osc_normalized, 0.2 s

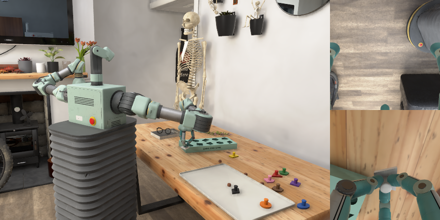R 387 -354 79, 0 0 -100, -65 76 0, 8, tips 0 -11 146, 11 6 146, -11 6 146. L 277 458 287, 0 0 -100, 0 -100 0, 142, tips 0 82 147, 71 -41 147, -71 -41 147. Base. Camera -958 -1070 609, 82 53 -21, 55 -84 2

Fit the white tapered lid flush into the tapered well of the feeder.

[0.198, -0.071, 0.062, 0.000, -0.001, -0.433, 0.60, 0.000, 0.019, -0.021, -0.024, -0.015, -0.031, 0.024, -0.015, -0.031, 0.000, 0.000, 0.000, 0.000, 0.000, 0.000, -1.00, 0.000, 0.000, 0.000, 0.000, 0.000, 0.000, 0.000, 0.000, 0.000, 0.000, 0.000, 0.000]
